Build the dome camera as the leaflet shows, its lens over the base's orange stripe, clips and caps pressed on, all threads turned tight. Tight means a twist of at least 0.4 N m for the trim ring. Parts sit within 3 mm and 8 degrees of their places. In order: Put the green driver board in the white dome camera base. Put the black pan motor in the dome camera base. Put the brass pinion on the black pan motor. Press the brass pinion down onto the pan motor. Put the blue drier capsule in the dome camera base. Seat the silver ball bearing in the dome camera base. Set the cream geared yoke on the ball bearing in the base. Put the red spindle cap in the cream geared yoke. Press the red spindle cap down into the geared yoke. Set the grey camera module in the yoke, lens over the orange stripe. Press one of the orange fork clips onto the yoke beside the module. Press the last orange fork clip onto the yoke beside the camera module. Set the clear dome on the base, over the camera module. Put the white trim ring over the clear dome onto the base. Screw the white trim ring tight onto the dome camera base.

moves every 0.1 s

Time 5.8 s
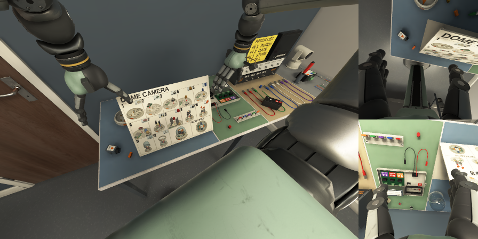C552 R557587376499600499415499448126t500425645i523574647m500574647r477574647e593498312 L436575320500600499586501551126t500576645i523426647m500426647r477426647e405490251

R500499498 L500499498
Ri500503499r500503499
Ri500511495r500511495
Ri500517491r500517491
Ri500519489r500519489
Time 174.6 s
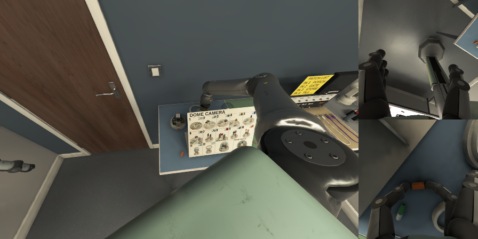C552 R535684387493599490419500558033t500472644i523598633m500524646r477601631e576570344 L390574262500600499586501551126t500576645i523426647m500426647r477426647e377500189

Rt500502501i500504496m500498501
R501498500500501500500t500503501m500497501r500501499
hold
Rt500505500m500495500
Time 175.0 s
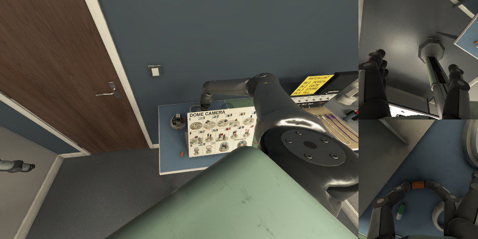C552 R535684388493599490419500559029t500474645i523602630m500521647r477602629e576570344 L390574262500600499586501551126t500576645i523426647m500426647r477426647e376500189

Rt500505500m500495500
Rt500505500m500495500
Rt500501500m500499500
Rt500504498i500499501m500492497r500499502
Rt500509497i500496504m500485494r500495504
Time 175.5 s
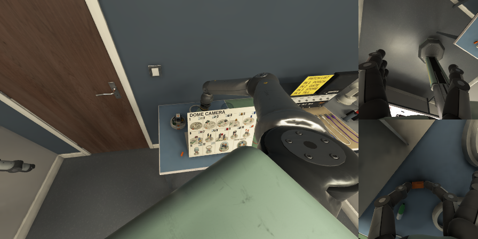C552 R535684388493599490419500559023t500478645i523602629m500518647r477603629e576570344 L390574262500600499586501551126t500576645i523426647m500426647r477426647e377500189

Rt500513495i500494505m500480491r500494505
Ri500494505r500492507
Rt500513496i500494505m500482493r500494505
R501499498i500494505r500496503
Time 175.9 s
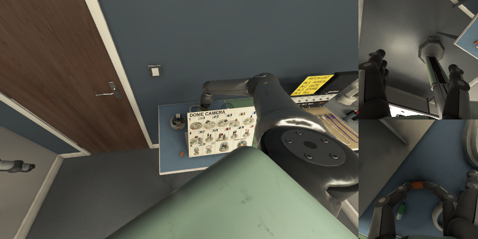C552 R535684387493599490419500559021t500478645i523596635m500517646r477592638e576570344 L390574262500600499586501551126t500576645i523426647m500426647r477426647e377500189

Ri500493505
Ri500493505r500498502
hold
R500496499i500496503
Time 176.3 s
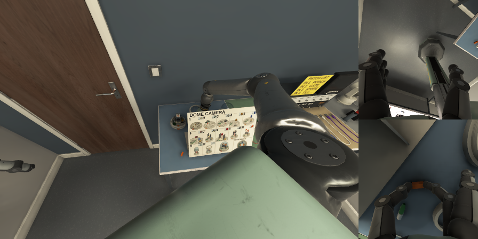C552 R536684387493599490419500559021t500479645i523589640m500517646r477589640e577570344 L390574262500600499586501551126t500576645i523426647m500426647r477426647e377500189

R500483499i500498501r500498501
R499467499500501500500r500497502
R497455499500505500500i500501499r500496502e510478500
R492450499501509500500
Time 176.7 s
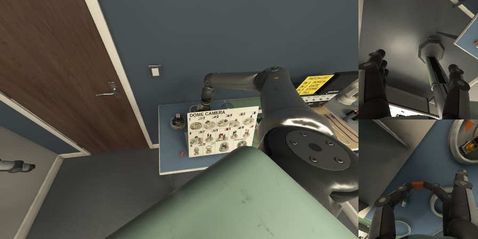C552 R534669387492599491422500563021t500479645i523584643m500517646r477586642e581564343 L390574262500600499586501551126t500576645i523426647m500426647r477426647e376500189

R479455500501516499500
R467464502500521499500r500497501
R455475503500524499500r500496502
R450486503501524499500
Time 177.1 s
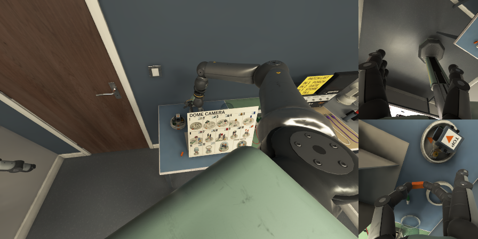C552 R519656389491599494446500584021t500479645i523584643m500517646r477582643e578560345 L390575262500600499586501551126t500576645i523426647m500426647r477426647e376500189

R448493503501524499500r500496502
R448498503501524499500e456500513
R448501503501524499500e453498511
R451503503501523499500e454502507
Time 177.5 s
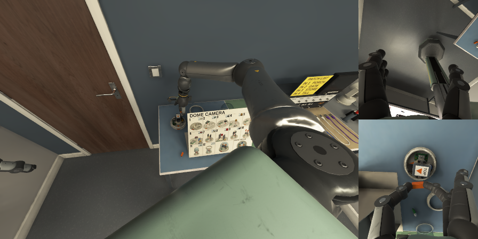C552 R496656390492600498479500598021t500479645i523584643m500517646r477579645e561560350 L390575262500600499586501551126t500576645i523426647m500426647r477426647e376500189

R462510502501518499500
R475515501501512500500
R490511500500506500500
R498504499
